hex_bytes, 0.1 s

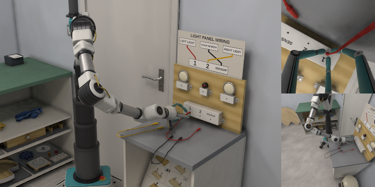R 259 878 1989, 65 33 68, -72 0 69, 19, tips 0 -15 198, 14 8 199, -14 9 198. Base. Camera 927, 0 35 94, 100 0 0

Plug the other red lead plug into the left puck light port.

80D8087D17F98B3802DBB8007E780E800800800800800800800800800
